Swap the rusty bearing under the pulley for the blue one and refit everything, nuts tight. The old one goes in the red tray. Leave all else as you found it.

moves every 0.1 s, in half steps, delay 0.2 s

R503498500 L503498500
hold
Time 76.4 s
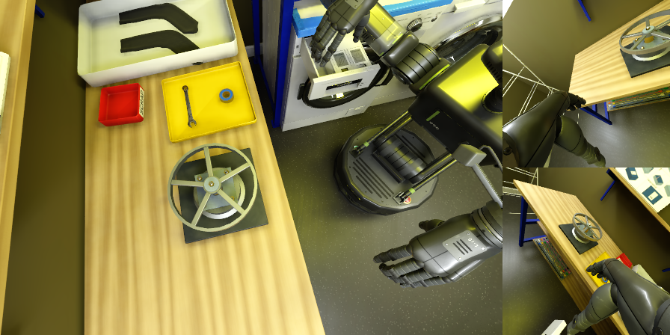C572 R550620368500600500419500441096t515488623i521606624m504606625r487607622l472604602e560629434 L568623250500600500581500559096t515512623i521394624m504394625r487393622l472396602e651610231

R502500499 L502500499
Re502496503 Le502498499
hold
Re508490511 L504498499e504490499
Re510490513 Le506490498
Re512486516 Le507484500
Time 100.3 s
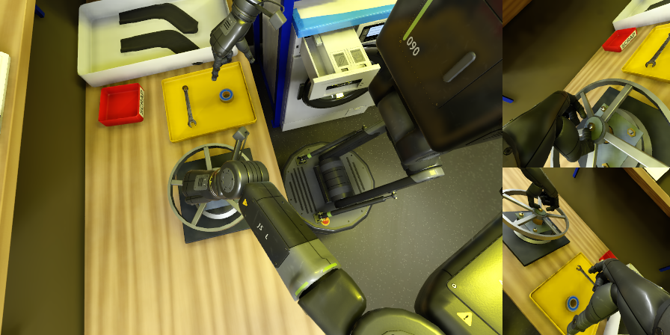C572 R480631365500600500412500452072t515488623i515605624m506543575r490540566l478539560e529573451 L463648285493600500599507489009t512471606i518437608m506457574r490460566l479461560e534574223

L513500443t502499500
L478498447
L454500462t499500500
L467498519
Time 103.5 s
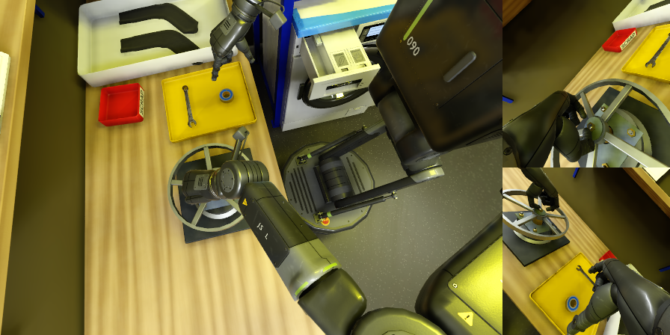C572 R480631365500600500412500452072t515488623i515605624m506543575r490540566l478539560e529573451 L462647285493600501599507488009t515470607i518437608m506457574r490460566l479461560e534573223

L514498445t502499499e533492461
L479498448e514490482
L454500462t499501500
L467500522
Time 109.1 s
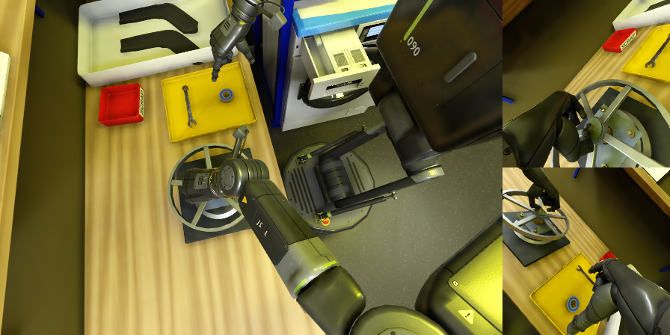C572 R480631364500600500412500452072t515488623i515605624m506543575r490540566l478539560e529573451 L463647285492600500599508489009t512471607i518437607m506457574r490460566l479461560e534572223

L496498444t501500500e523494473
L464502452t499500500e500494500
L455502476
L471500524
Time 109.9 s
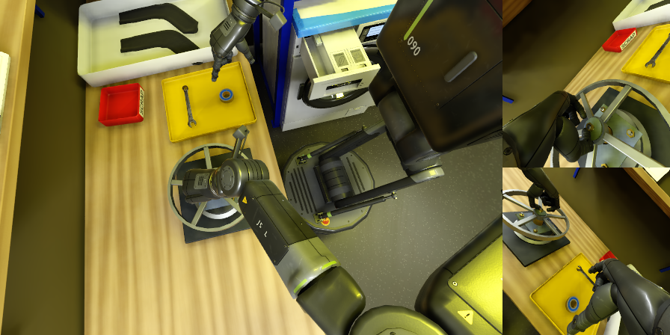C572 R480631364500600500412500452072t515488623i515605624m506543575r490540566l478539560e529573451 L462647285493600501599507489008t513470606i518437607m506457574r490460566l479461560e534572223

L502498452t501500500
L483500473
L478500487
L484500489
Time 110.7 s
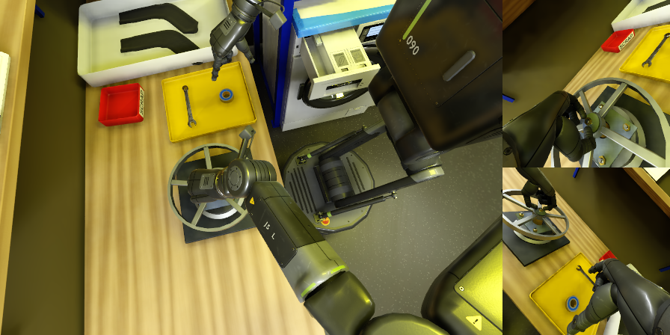C572 R480631365500600500412500452072t515488623i515605624m506543575r490540566l478539560e529573451 L466647285492600501599508488007t518469606i518437607m506457574r490460566l479461560e536572220

hold
L502500499
L503500500
hold
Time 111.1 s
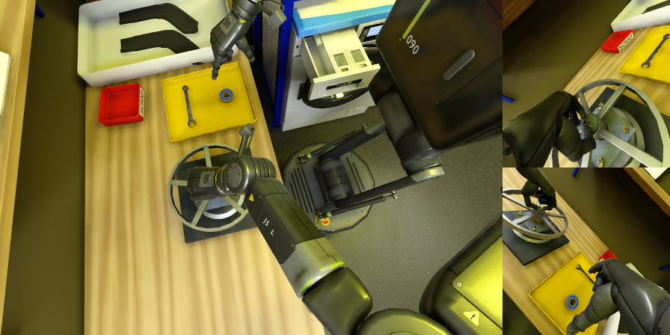C572 R480631366500600500412500452072t515488623i515605624m506543575r490540566l478539560e529573452 L465647286492600501599508488007t518469606i518437607m506457574r490460566l479461560e535572221

hold
hold
hold
L502498499500502500500
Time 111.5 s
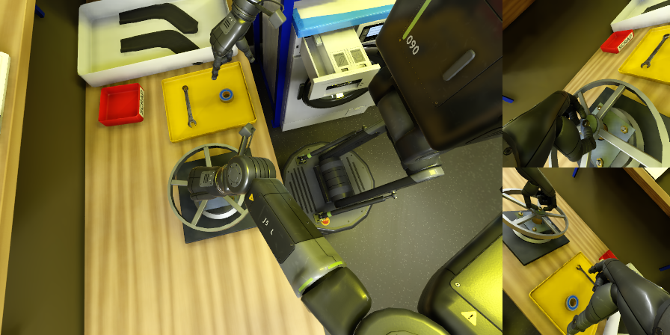C572 R480631366500600500412500452072t515488623i515605624m506543575r490540566l478539560e529573452 L465647286492600501599508488007t518469606i518437607m506457574r490460566l479461560e535572221

L502502499500504500500
L502502499500504500500
L503504498500504500500
hold
hold
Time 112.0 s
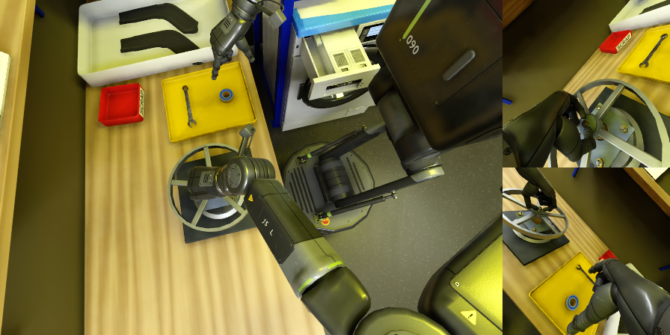C572 R480631366500600500412500452072t515488623i515605624m506543575r490540566l478539560e529573452 L465647287492600501599508486007t518469606i518437607m506457574r490460566l479461560e535572221

hold
hold
Lt499501501
L502500496
hold
L502500496
L502500496
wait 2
Lt500496501i501504501
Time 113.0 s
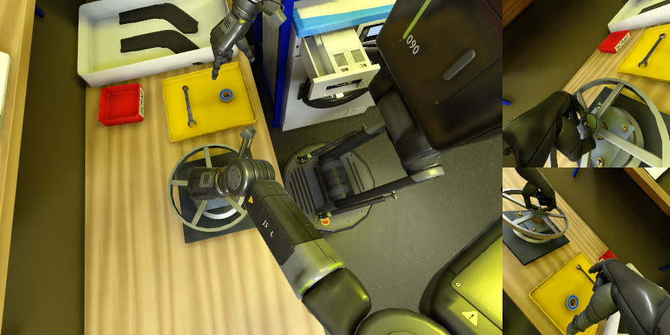C572 R480631366500600500412500452072t515488623i515605624m506543575r490540566l478539560e529573452 L465648286493600501599507485007t518469606i518437607m506457574r490460566l479461560e535572221

hold
Lt500496500i500505500
Lt500502500i500506500
Lt500499499i500503498m500500499
Lt500495497i501506496m500500497r500500497l500500497
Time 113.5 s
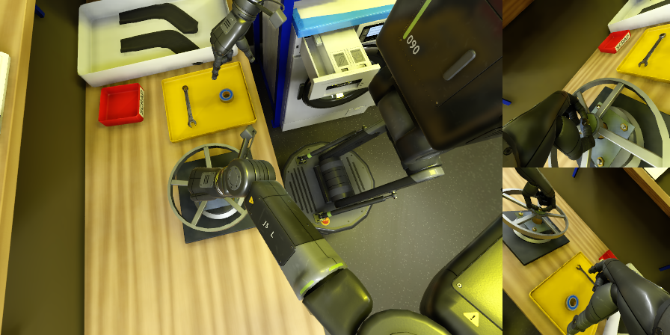C572 R480631366500600500412500452072t515488623i515605624m506543575r490540566l478539560e529573452 L466648286493600501599507485003t518466607i519441608m506457574r490460566l479461560e535572221

Lt501490495i502508494m500500497l501500497
Lm500500497r500500497
Lt501491496i502509495m500500497r500500497l501499498
Li501509496m500500497l501500498
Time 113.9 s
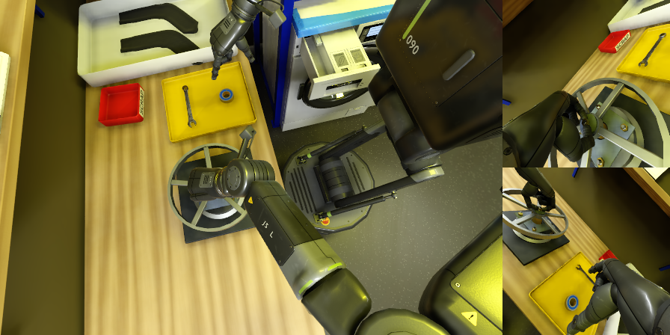C572 R480631366500600500412500452072t515488623i515605624m506543575r490540566l478539560e529573452 L465648286493600501599507485001t518466605i519443607m506457572r490460563l479461557e535572221

Lm500500497r500500497l500500498
Lm500500497r500500497l500500498
hold
Lm500500497r500499498l500499498
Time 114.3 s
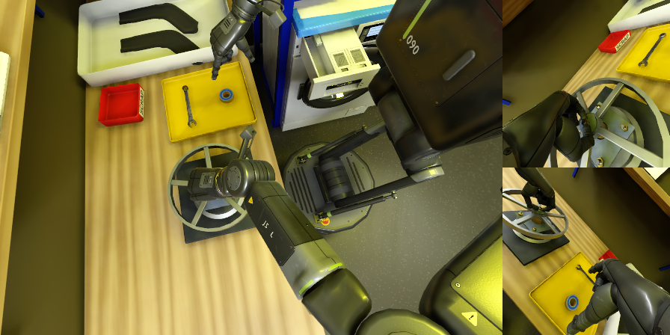C572 R480631366500600500412500452072t515488623i515605624m506543575r490540566l478539560e529573452 L465648286493600501599507485000t518465605i518443608m506457568r490460560l479460554e535572221

L502496499
L502492499
Lm500499498r499499499l500499499
L502492499
hold
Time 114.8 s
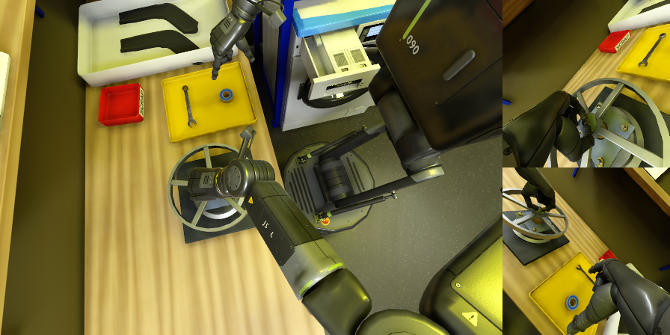C572 R480631366500600500412500452072t515488623i515605624m506543575r490540566l478539560e529573452 L465648286493600501599507485001t518465606i518443608m506457564r490459558l479459552e535572221

L502490499t501491496m500499500r500499499l500500499
L503490498
L503490498
L503488498
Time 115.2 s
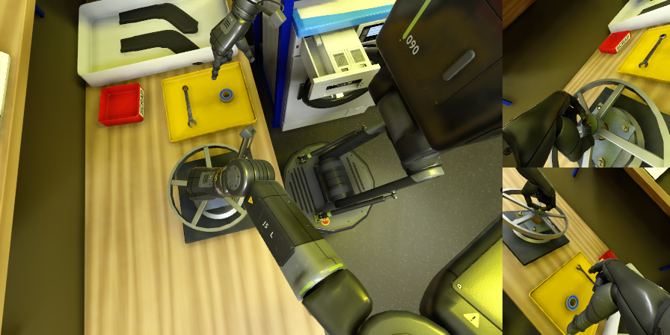C572 R480631366500600500412500452072t515488623i515605624m506543575r490540566l478539560e529573452 L465647286492600501599508485001t518465606i518443608m506456563r490458557l478458551e535571221

L502488499
L502490499
hold
hold
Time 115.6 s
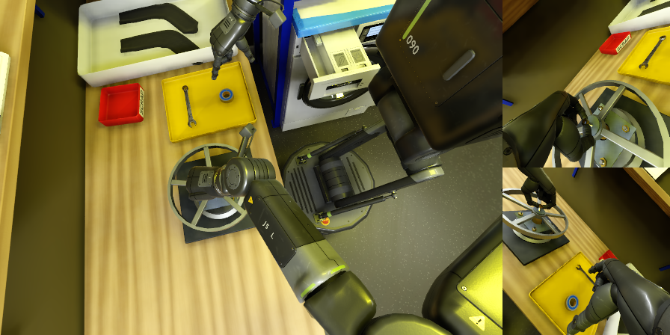C572 R480631366500600500412500452072t515488623i515605624m506543575r490540566l478539560e529573452 L465645286493600501599508485001t518465606i518443608m506455563r490458556l478458551e536570220

hold
L506484495e504486495
L514472492e509478488
L527470483501496502500e517480480
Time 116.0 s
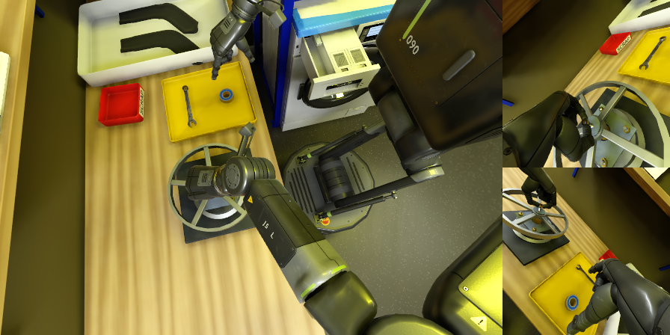C572 R480631366500600500412500452072t515488623i515605624m506543575r490540566l478539560e529573452 L465645286493600501599508485001t518465606i518443608m506455563r490458556l478458551e536570220

L541482477500492500500
L552490469500490500500
L558494464500490500500
L573498454500488500500
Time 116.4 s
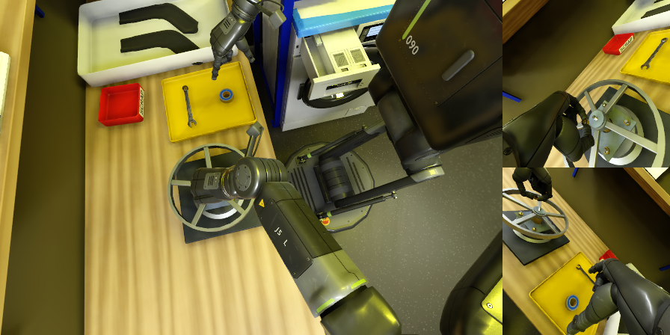C572 R480631366500600500412500452072t515488623i515605624m506543575r490540566l478539560e529573452 L470640283492600501599508488001t518465606i518443608m506455563r490458556l478458551e539567217

L587498446500484500500
L598500440500482500500i502510494r500499500e576502444
L600498441500482500500e579498449
L594498443500484497500
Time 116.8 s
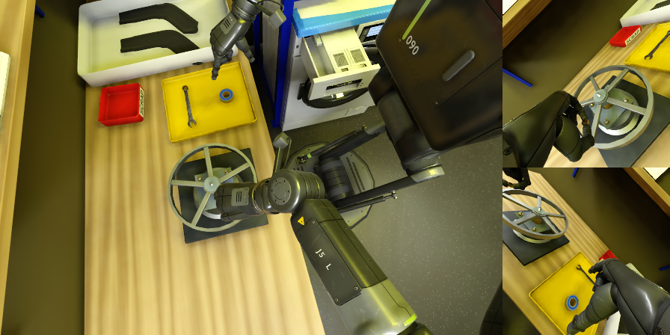C572 R480631366500600500412500452072t515488623i515605624m506543575r490540566l478539560e529573452 L486639273492600500600508498001t518465606i518443608m506455563r490458556l478458551e549568208

L584500448500484497500
L569508456499486498500
L557518466500490500500
L538536477500494500500
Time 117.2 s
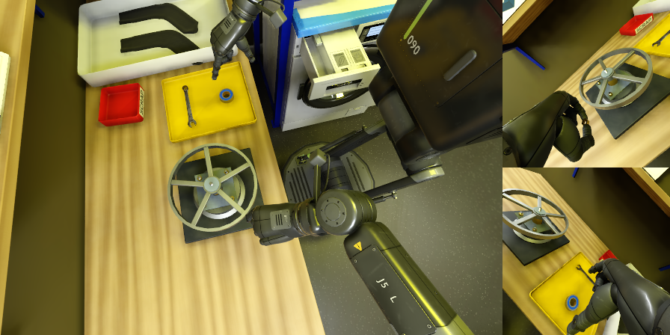C572 R480631366500600500412500452072t515488623i515605624m506543575r490540566l478539560e529573452 L504640262492600500599508510001t518465606i518443608m506455563r490457556l478458551e565568198

L522552486500496500500
L509572496499498498500e488532507
L502588499e477538512
L500602500e475548516
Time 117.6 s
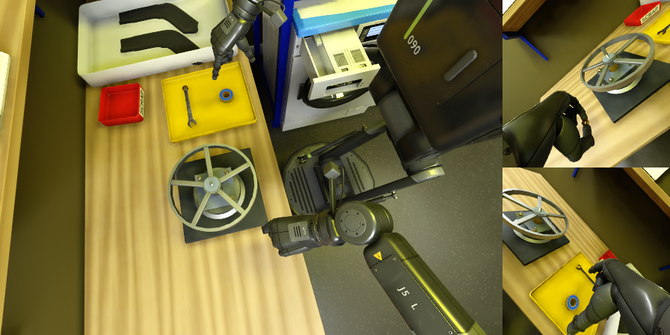C572 R480631366500600500412500452072t515488623i515605624m506543575r490540566l478539560e529573452 L511646258492600499599508514001t518465606i518443608m506455563r490457556l478458551e573573195

L500606500e479556518
L503596500e481552519
L502578499e486544518
L502554499e490530513
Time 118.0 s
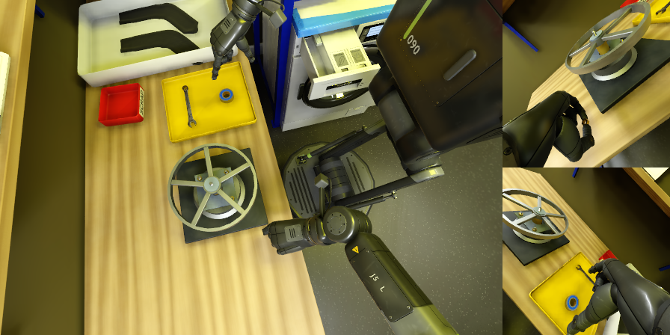C572 R480631366500600500412500452072t515488623i515605624m506543575r490540566l478539560e529573452 L511668258493600499599507514001t518465606i518443608m506455563r490457556l478458551e569582199

L500534500
L500516500
L500506500
hold
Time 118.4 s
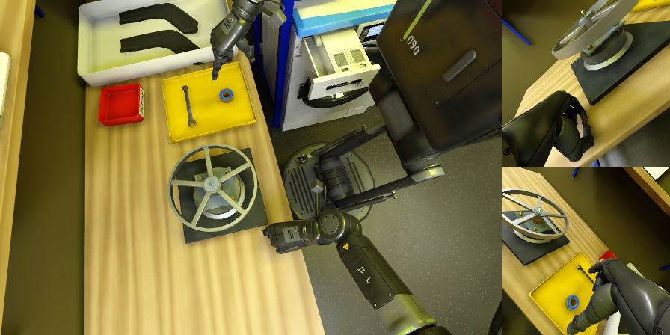C572 R480631366500600500412500452072t515488623i515605624m506543575r490540566l478539560e529573452 L511679258493600499599508514001t518465606i518443608m506455563r490457556l478458551e566589201

hold
Lt500496498i501505497
Lt500500501i500501500
Lt500501500i500499500
Lt500502500i500499500
Lt500503500i500498500
Lt500503500i500498499
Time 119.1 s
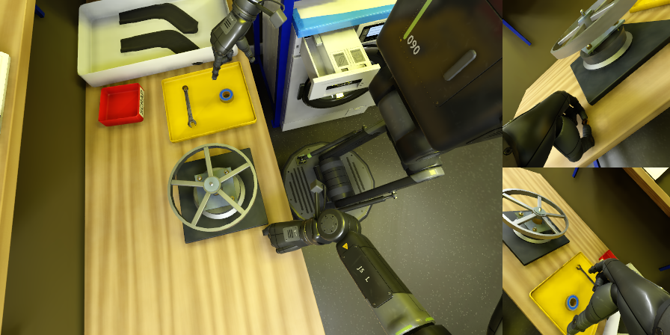C572 R480631366500600500412500452072t515488623i515605624m506543575r490540566l478539560e529573452 L511679258492600499599508514003t517466606i518442608m506455563r490457556l478458551e566589202

Lt500509500i499490499m500501504r500502503l500501503
Lt499516501i498485499m500500506r500501503
Lt496520504i497483502m500500506r500502506l501502506
Lt496521506i498487505m500500506r500500504
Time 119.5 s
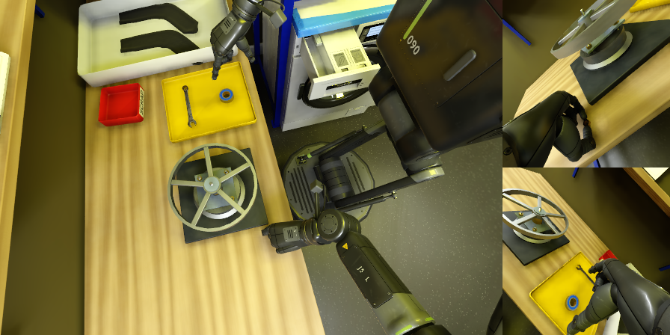C572 R480631366500600500412500452072t515488623i515605624m506543575r490540566l478539560e529573452 L511679258492600499599508514007t517469605i518439607m506455563r490457556l478458551e566589202

Li499493504m500501505r500500504l500500503
Lt498513503r500500502l500500502
L508502497t499511502r500500502
L508490497t500511503m500500501
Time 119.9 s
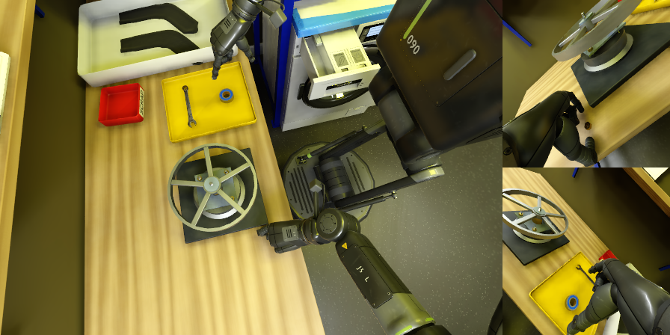C572 R480631366500600500412500452072t515488623i515605624m506543575r490540566l478539560e529573452 L510678258492600499599508514034t514487609i515419611m506456572r490459563l478461557e566588202

L506464498t501509503r500501501l501500501
L502434499t502505503r500501501
L500408500t502493499r500501501e517450480
L500396500t502490498e519444481
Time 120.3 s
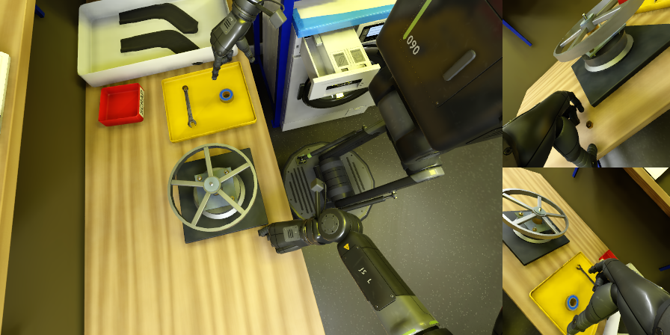C572 R480631366500600500412500452072t515488623i515605624m506543575r490540566l478539560e529573452 L511675258493600499599507514045t513497612i515419612m506456574r490459565l478461559e567587201

L500394500e518442484
L500400500t500496499e519448486
L492416503503500500500e511456492
L483428510
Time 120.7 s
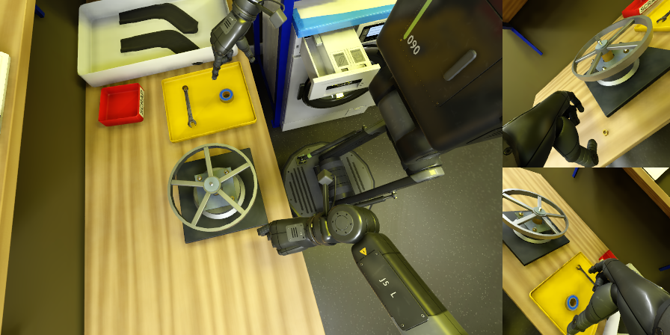C572 R480631366500600500412500452072t515488623i515605624m506543575r490540566l478539560e529573452 L511658258492600499599508514037t515490612i515419612m506456574r490460566l479461559e571577197

L466444518506498501500
L453464527507498500500
L438482534512496499500
L424492542514496499500
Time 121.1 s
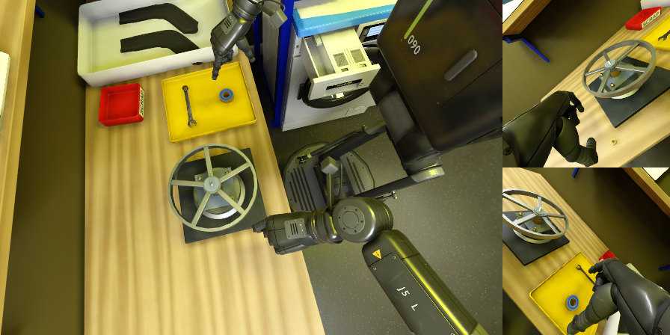C572 R480631366500600500412500452072t515488623i515605624m506543575r490540566l478539560e529573452 L508641260492600501599508515035t515488611i515419612m506456574r490460566l479461559e571569196

L414498549516496501500
L409500552516496501500e425504543
L409500552516496501500e429504545
L417498546516496501500e441504541
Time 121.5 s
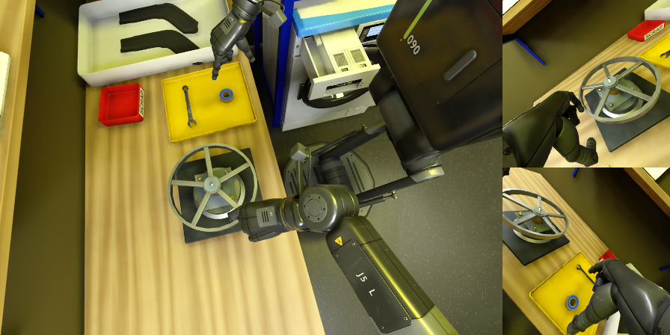C572 R480631366500600500412500452072t515488623i515605624m506543575r490540566l478539560e529573452 L493639268492599509598506518035t515487611i515419612m506456574r490460566l479461559e559569201

L433498537514496502500e455510536
L450498527511498502500e469506525
L461500521508498501500
L463504520507498502500
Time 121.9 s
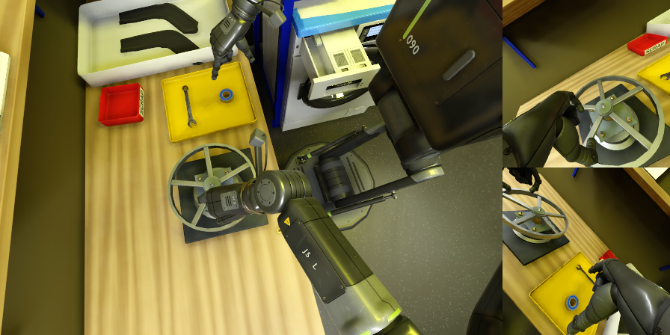C572 R480631366500600500412500452072t515488623i515605624m506543575r490540566l478539560e529573451 L478639277492598518598504521035t515487611i515419612m506456574r490460566l479461559e546570210

L470512517506498501500
L478516511
L488514507503500500500
L495510504
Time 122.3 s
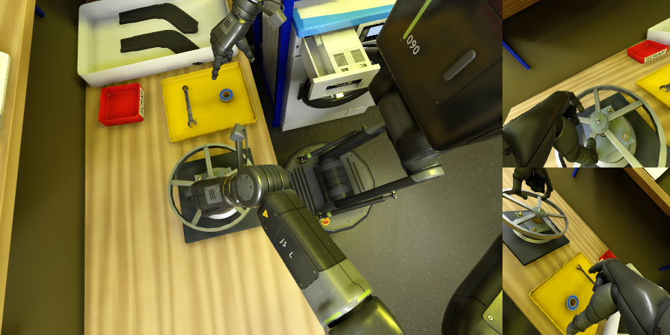C572 R480631366500600500412500452072t515488623i515605624m506543575r490540566l478539560e529573452 L468640283492597524597503522035t515487611i515419612m506456574r490460566l479461559e542572214

hold
hold
hold
hold
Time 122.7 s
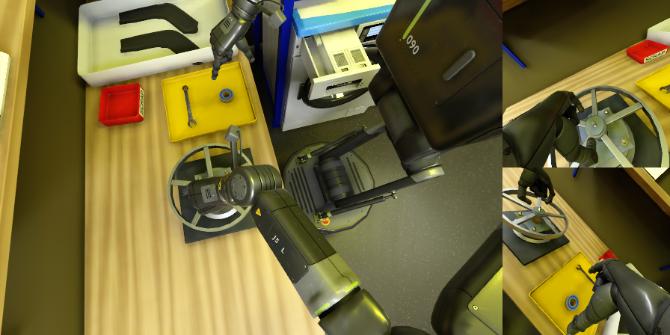C572 R480631366500600500412500452072t515488623i515605624m506543575r490540566l478539560e529573452 L466643284492596525597503522035t515487611i515419612m506456574r490460566l479461559e540574216

hold
L502496499
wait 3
L502508499
L502520499
L502534499
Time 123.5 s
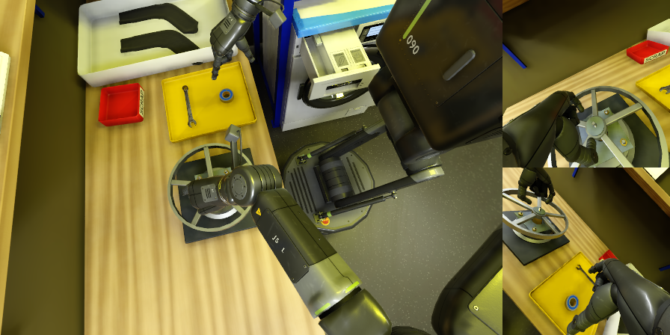C572 R480631366500600500412500452072t515488623i515605624m506543575r490540566l478539560e529573452 L466642284491596525597503522035t515487611i515419612m506456574r490460566l479461559e540574216

L502538499
L503536498
L503526498e500510503
L503514498
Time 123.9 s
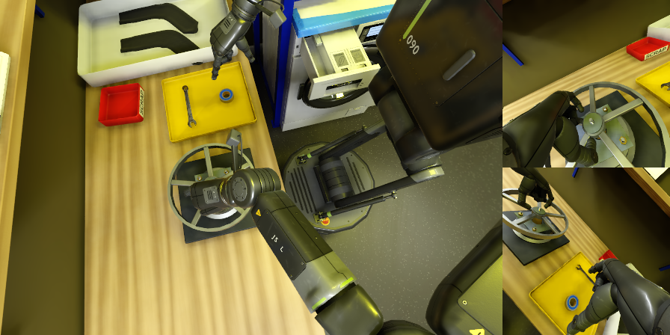C572 R480631366500600500412500452072t515488623i515605624m506543575r490540566l478539560e529573452 L466648284492596525597503522035t515487611i515419612m506456574r490460566l479461559e540578217

L502504499
hold
hold
hold
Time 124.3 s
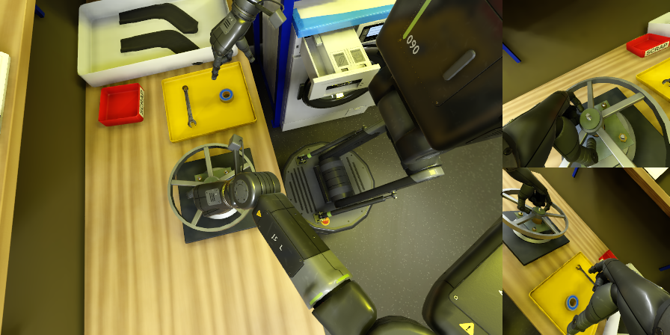C572 R480631366500600500412500452072t515488623i515605624m506543575r490540566l478539560e529573452 L466652284491596525597503522035t515487611i515419612m506456574r490460566l479461559e540579217

Lt501495496i501505496
hold
Li501504497
Lt500496498i500503499
Lt501495499i501505500
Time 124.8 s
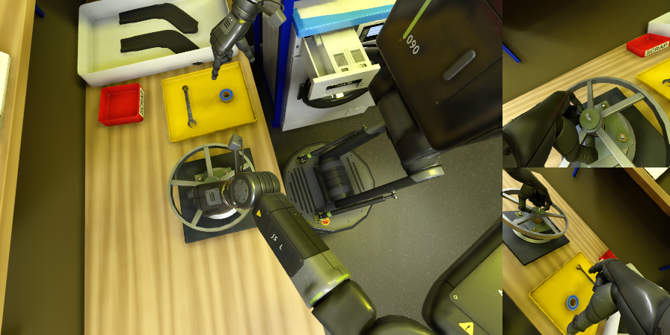C572 R480631366500600500412500452072t515488623i515605624m506543575r490540566l478539560e529573452 L466652284491596525597503522028t516483607i516423608m506456574r490460566l479461559e540579217

hold
Lt500502500i500505500
Lt500496499i500506498
Lt501482494i503518491m500500497r500500498l500500498
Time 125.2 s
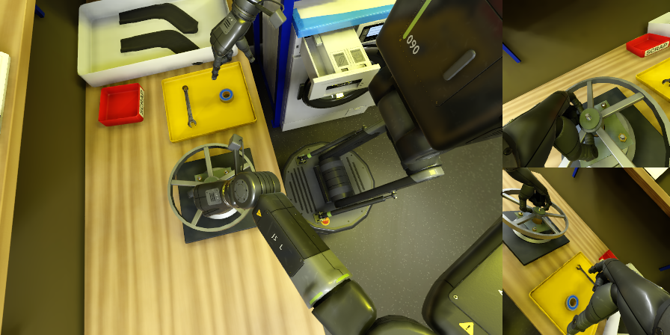C572 R480631366500600500412500452072t515488623i515605624m506543575r490540566l478539560e529573452 L466652284491596525597503522023t516480606i517427608m506456574r490460566l479461559e540579217

Lt504469487i506526484r500500497
Lt504467485i506528482m500500497r500500497l501500497
Lt503469487i506528484m500500497r500500497
Lt502474489i505525487m500500497r500500497l501499498
Lt501478491i504521490m500500497r500500497l500500498
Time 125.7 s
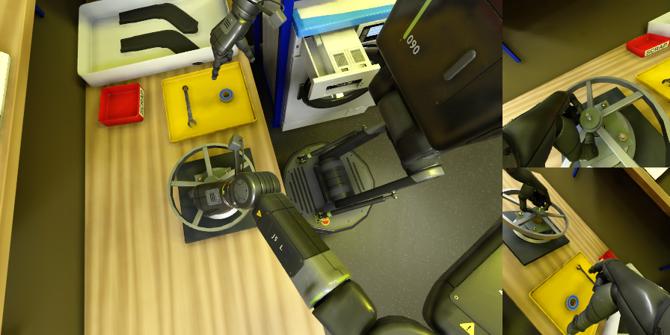C572 R480631366500600500412500452072t515488623i515605624m506543575r490540566l478539560e529573452 L466652284492596525597503522021t517479607i517429608m506456571r490460563l479461556e540579217

Lt501482493i503518492m500500497r500500497l500500498
L502498499m500500497l500500498
L502486499m500500497r500499497l500499498
L502470499m500500497l500499498
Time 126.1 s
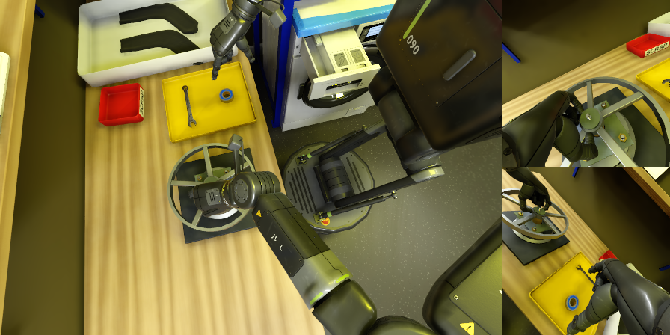C572 R480631366500600500412500452072t515488623i515605624m506543575r490540566l478539560e529573452 L466652284491596525597503522022t517479607i517429608m506456567r490460559l479460554e540579217

L500448500t502480492i504519490m500499498
L502436499t502477490i504522488r499499499l500499499
L502436499t503473488i505525485m500499499
L502452499t503470486i506528483r500498499e501470494
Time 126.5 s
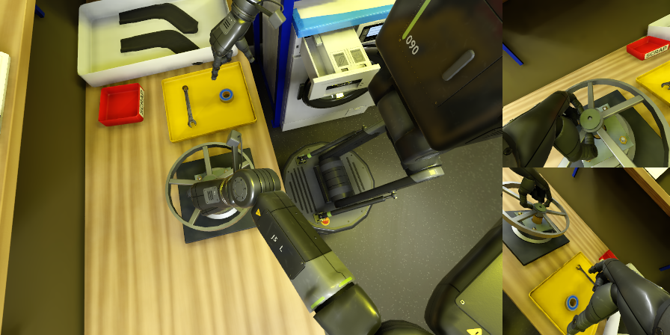C572 R479631366500600500412500452072t515488623i515605624m506543575r490540566l478539560e529573452 L466648284492596525597503523022t516479607i517429609m506456563r490459557l479459552e540577217

L502468499t504467483i507530480e499478498
Lt505465480i507532477e498490501
L502490499
L502494499
